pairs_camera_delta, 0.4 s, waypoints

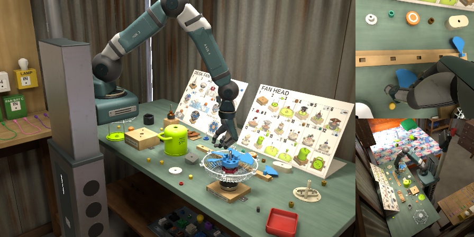R 151 113 1251, -60 74 32, 80 59 13, 0, tips 54 36 120, 20 42 116, 5 40 64. Base. Camera 615, 0 -94 -33

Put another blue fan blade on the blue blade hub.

position x=+0 y=+38 z=+1 rotation rx=+0.0 ry=+0.7 rz=+1.6 thumb thumb_x=+0 thumb_y=+0 thumb_z=+0 index index_x=-1 index_y=+0 index_z=+0 middle middle_x=+0 middle_y=-1 middle_z=+0 | base forward=+0 left=+0 turn_left=+0.0
